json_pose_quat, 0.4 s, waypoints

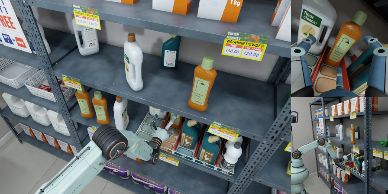R 725 -227 140, 100 -3 2, -3 -100 -2, 130, tips 0 -73 147, 63 37 147, -63 36 146. Base. Camera -38 -436 1071, 66 30 -69, 41 -91 0
{"arm": {"position": [0.725, -0.227, 0.140], "rotation": [0.004, 0.701, -0.015, 0.713], "gripper": 0.130, "thumb": [0.000, -0.073, 0.147], "index": [0.063, 0.037, 0.147], "middle": [-0.063, 0.036, 0.146]}, "base": [0.000, 0.000, 0.000]}

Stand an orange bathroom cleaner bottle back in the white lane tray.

{"arm": {"position": [0.634, -0.107, 0.141], "rotation": [-0.019, 0.703, 0.008, 0.711]}}
